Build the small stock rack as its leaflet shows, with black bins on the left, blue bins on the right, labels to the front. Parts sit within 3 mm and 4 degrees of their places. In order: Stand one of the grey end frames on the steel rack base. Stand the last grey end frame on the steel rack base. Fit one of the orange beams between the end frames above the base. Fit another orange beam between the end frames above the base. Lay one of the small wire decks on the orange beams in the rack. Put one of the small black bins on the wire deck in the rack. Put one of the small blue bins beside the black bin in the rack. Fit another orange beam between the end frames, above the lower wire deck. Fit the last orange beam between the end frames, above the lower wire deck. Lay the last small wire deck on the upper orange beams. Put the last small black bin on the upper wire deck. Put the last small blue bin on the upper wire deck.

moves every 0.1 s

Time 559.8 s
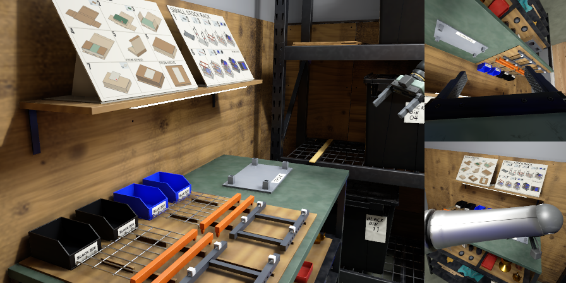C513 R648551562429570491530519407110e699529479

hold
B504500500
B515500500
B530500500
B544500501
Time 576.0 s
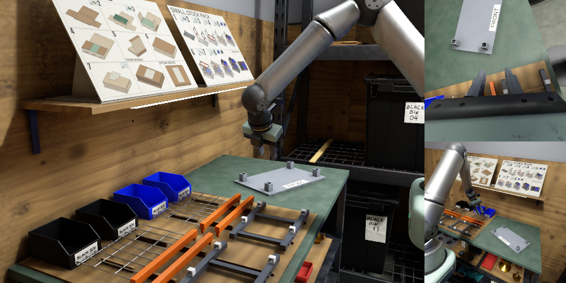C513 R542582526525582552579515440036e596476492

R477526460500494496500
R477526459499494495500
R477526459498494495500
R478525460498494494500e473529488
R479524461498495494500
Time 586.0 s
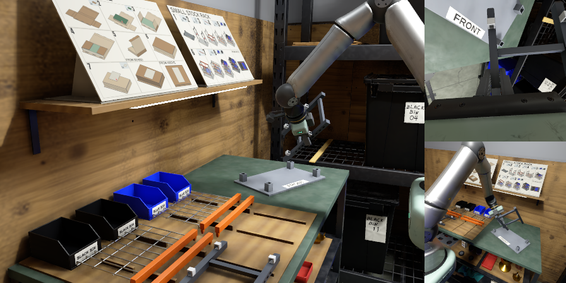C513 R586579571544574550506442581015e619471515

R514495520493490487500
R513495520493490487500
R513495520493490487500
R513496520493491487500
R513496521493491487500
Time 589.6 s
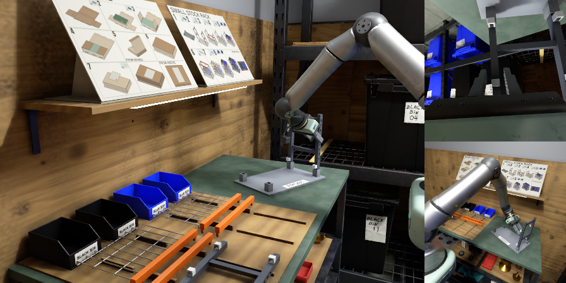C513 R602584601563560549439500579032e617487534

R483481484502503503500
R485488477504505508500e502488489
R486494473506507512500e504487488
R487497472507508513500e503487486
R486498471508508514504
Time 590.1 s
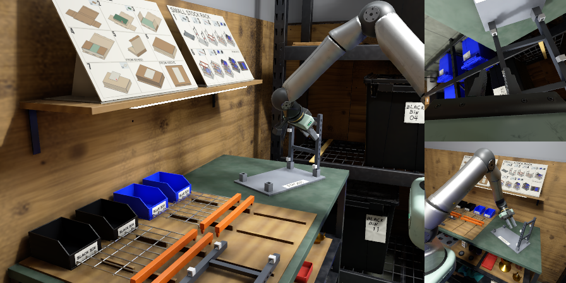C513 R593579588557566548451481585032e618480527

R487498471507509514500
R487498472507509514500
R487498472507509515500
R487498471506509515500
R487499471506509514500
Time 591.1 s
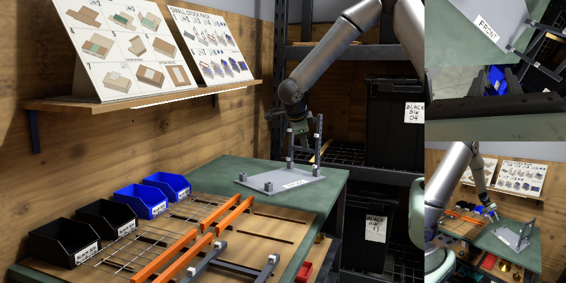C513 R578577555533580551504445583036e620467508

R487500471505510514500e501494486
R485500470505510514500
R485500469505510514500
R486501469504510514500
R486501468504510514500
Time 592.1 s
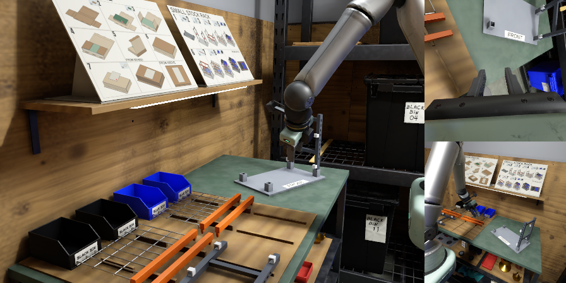C513 R562578519511582556564451559036e617463492

R484504464503512513500e487504492
R483505462503512513500
R483505460502513513500
R482506458502513512500
R483507457502514511500
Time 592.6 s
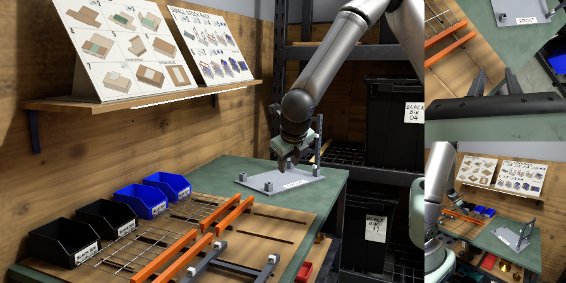C513 R552581497505581559586467538036e607467485

R482508456502514511500
R481508454503514511500
R481510453503515509500e471520482
R481511452502515508500e471523481
R482511453502514508500e473524477
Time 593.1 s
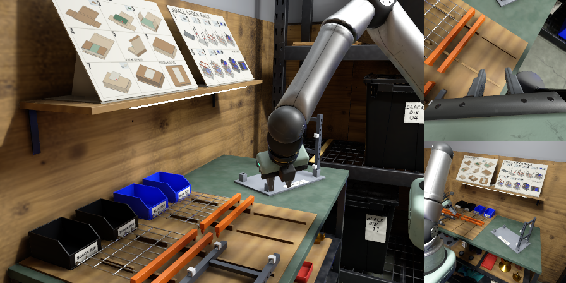C513 R541587471508579561598483510036e592477474

R482511452502514507500
R482512453502514505500
R482513454503513505500
R483513453503513504500
R483514452503513503500e478539468
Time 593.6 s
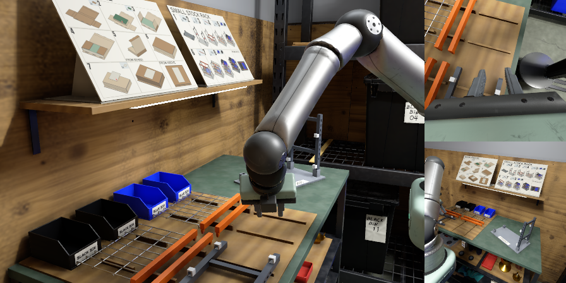C513 R531593444517577562598492482036e578493458

R483515454504513503500e480543467
R483514454504513503500e483547464
R484514454504512502500e488551460
R484514456505512501500e497556452
R486513462505510501500e503557452
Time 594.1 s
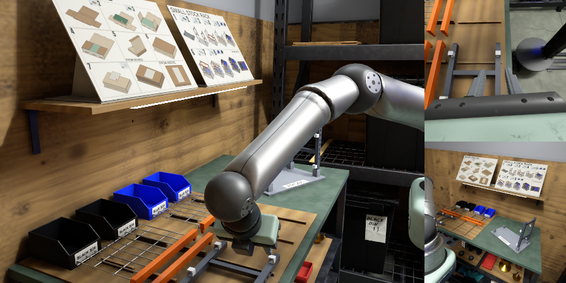C513 R522601419531572563591498458036e570521436

R489509470503507501500e504552466
R493505482502504501500
R497502493501502501500
hold
hold
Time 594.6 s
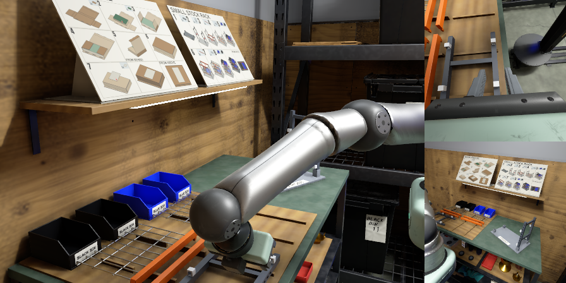C513 R520603412534571562588500453036e572538426

hold
R501508501
R502517504
R503525507
R503529508
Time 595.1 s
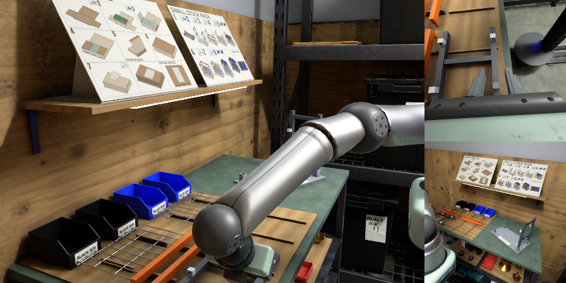C513 R521612414533570563588500453036e571539426

R503526507
R503520506
R503515505
R502511504
R501506502
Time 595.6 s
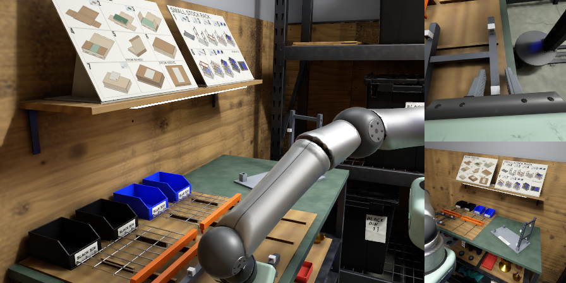C513 R522621417533570563588500453036e570542428

hold
hold
R500500500500499500464
hold
hold
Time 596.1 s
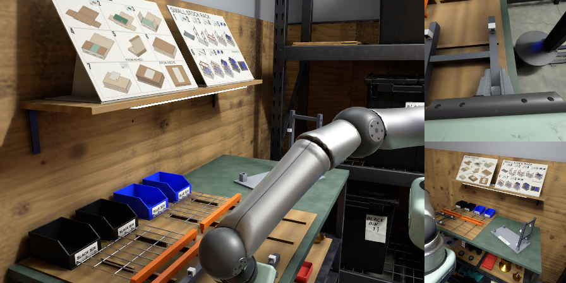C513 R522621417533570563589500454015e570542428

hold
R500496500
R500488500
R502478501
R505468502
R506467502
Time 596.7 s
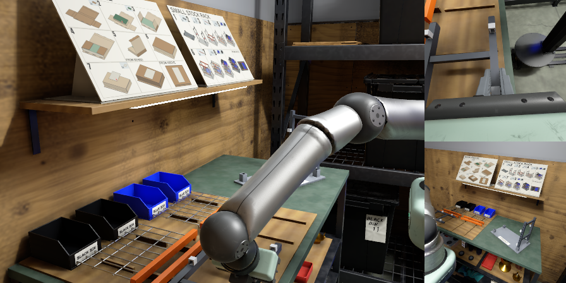C513 R523612418533571563589499454015e571533429

R505474502
R503485502e505485498
R501493501
hold
hold
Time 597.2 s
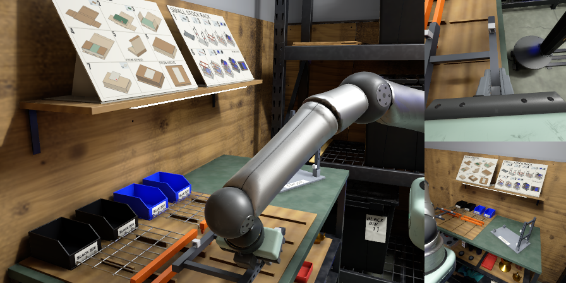C513 R525605419533571563589499454015e572525429

hold
R501498509498501503500
R501495520495502505500
R503491533492503507500
R504489541489503509500
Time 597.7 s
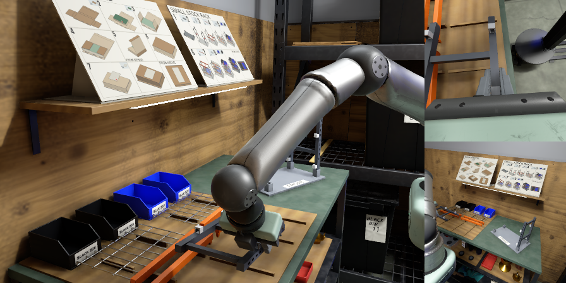C513 R526603429529579554587502451015e573512437

R504487546488503511500
R504486547488504511500
R505486547488504510500
R505486547488504511500e523461543
R505485547489504511500
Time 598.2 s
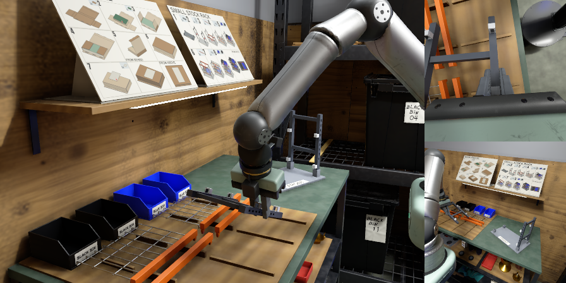C513 R529595456513594532583507444015e584485461

R505485546489504510500
R506486546488504510500
R506486547488504510500
R506485547489504510500
R506485547489504510500
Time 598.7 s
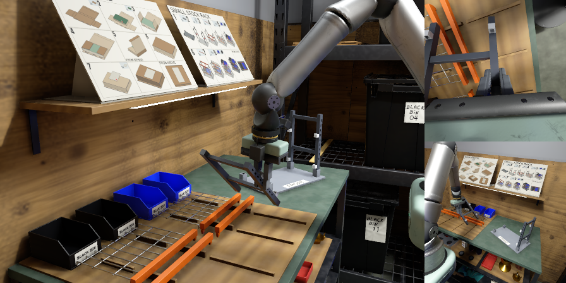C513 R532588482496600508577509437015e601470481

R507486547489504510500e529487536
R508487548489504510500e529491537
R508488548490503510500
R508488548490503510500
R508488548490504509500
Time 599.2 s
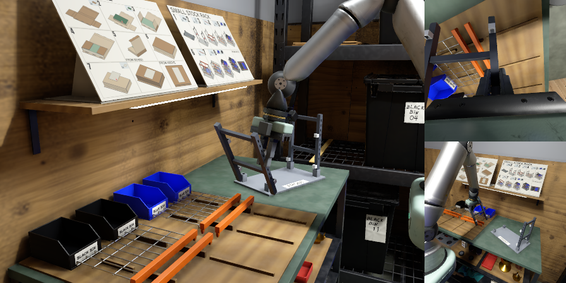C513 R537581508477597489571509430015e617466501

R509489549490504509500
R510491549490503509500
R510492549490503509500e527512541
R510493549489503509500e527515542
R511494549489503510500e526517539
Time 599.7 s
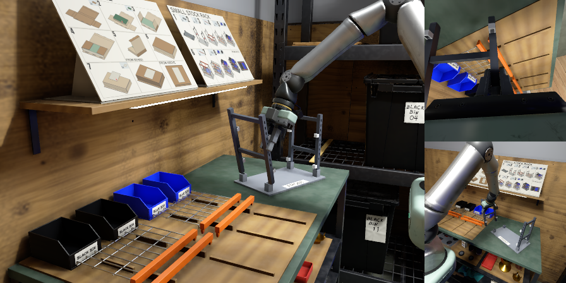C513 R542576536460587471565505425015e632471522

R511495549490504510500e526521537
R512496549490504509500e525524536
R512498548490503509500e524527536
R511501544490503509500e521529533
R507509528493503506500
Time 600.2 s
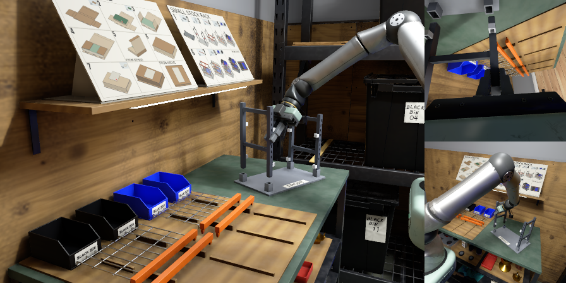C513 R549576561444572458560500420015e645485542

R502516509498501503500
R499511500
hold
R501500500
hold
R500500500
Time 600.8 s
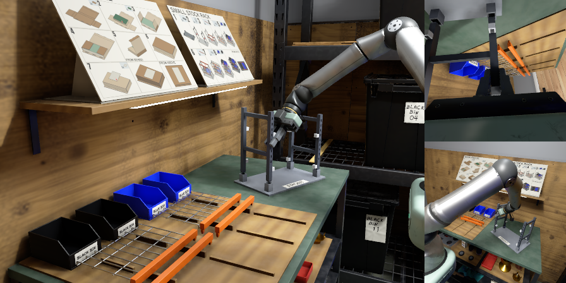C513 R549580562443571458560500420015e646489545

R500505500
R500511499
R500514500
R500514500
R500513500
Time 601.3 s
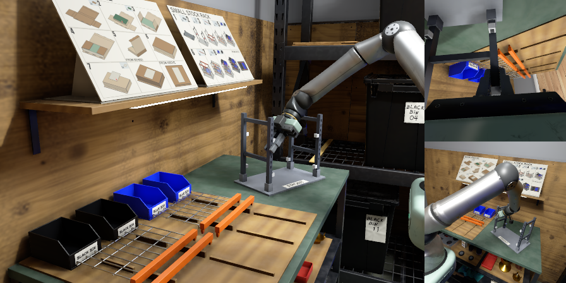C513 R549586562443571458560500420015e645492548

R500512500
R500507500
hold
hold
R500501500500500500517
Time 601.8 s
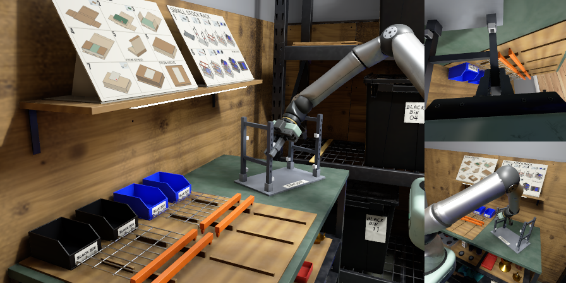C513 R549589562443571458560500420015e645494549

hold
hold
hold
R502496502
R507488505
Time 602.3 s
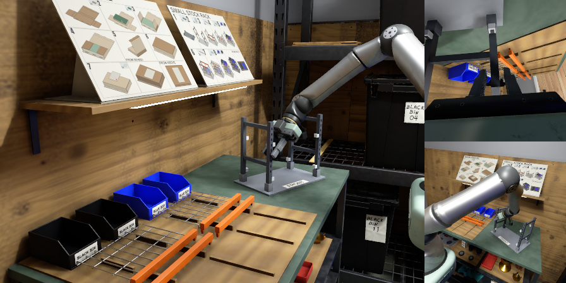C513 R549589562443571458560500420032e645494549

R511481508
R514476511
R519471506500500500497
R525466494500500500507e522476481
R524469479500499500500
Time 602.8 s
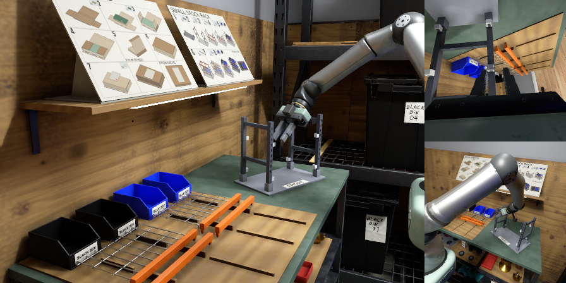C513 R559574564443571458560501420029e653484542

R516477463501497499500
R503487452502495498500
R493497449503493497500
R487506451503492496500
R481511452503491496500e480495492
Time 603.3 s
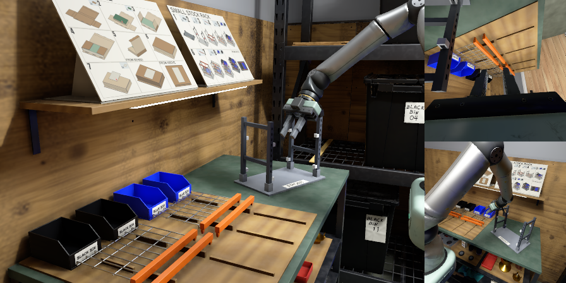C513 R560569539450575456567501426029e652472528

R477515454504490496500e476500498
R475518458504491497500
R472520460504491497500
R470521464504492497500
R467522466504493497500
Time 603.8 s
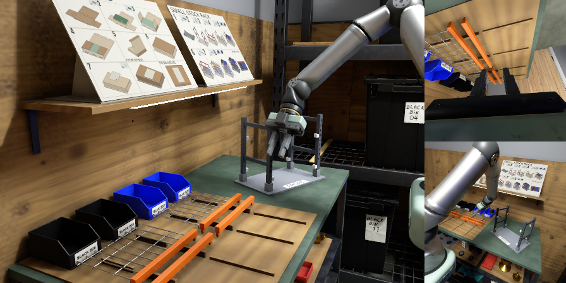C513 R545579516464581454579502439029e634474528

R466523468503493497500
R464524471503494498500
R463526474503495498500
R462526475503495498500e456524496
R461525478503495498500
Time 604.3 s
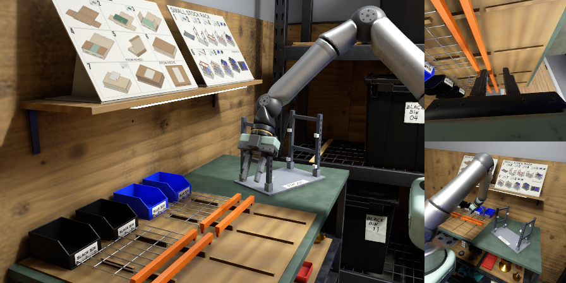C513 R524593500473585455586500449029e609485526

R466521483502496499500
R474516488501498500500
R484509494501499500500
R494503498
hold
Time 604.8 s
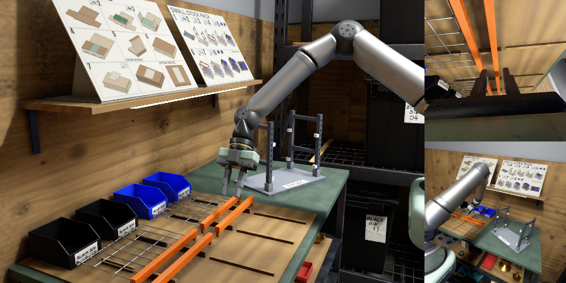C513 R512601494477587456588500453029e596493523

R500500501
hold
R500504500
R501510500
R500518500
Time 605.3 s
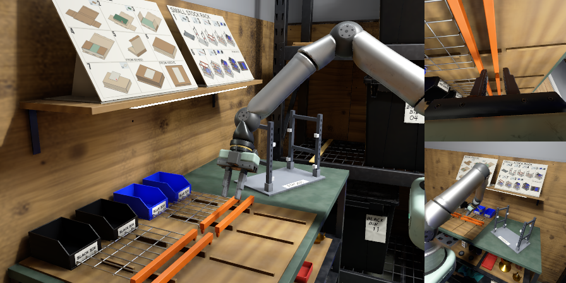C513 R512603494476587456588500453029e596494523

R500525499
R500527499
R500523500
R500518500
R501514500
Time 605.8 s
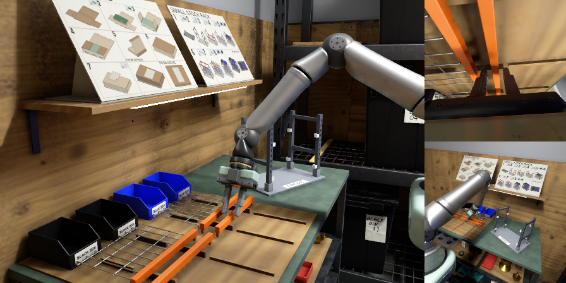C513 R512615494477587456588500453029e591502526

R500509500
R500504500
hold
R500500500500500500471
hold
